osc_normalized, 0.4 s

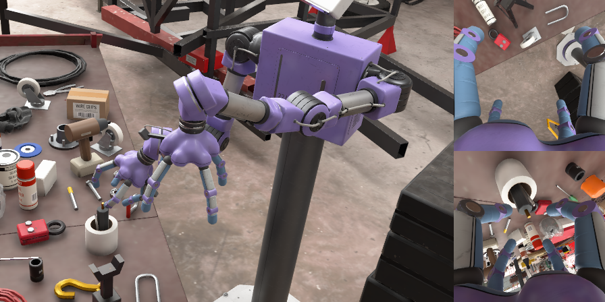R 527 -424 229, 25 -50 -83, 42 -71 56, 91, tips 0 -55 179, 55 0 179, 0 55 179, -55 0 179. L 737 -14 542, 0 0 -100, -38 -93 0, 195, tips 0 110 179, 110 0 179, 0 -110 179, -110 0 179. Camera 1694 572 1359, -76 -39 -52, -51 85 11

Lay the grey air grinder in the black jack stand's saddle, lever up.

[0.046, -0.073, -0.206, -0.041, 0.059, -0.016, 0.23, 0.000, 0.036, 0.000, -0.037, 0.000, 0.000, 0.000, -0.037, 0.000, 0.037, 0.000, 0.000, 0.000, 0.000, 0.000, 0.000, 0.000, 0.000, -1.00, 0.000, 0.000, 0.000, 0.000, 0.000, 0.000, 0.000, 0.000, 0.000, 0.000, 0.000, 0.000]
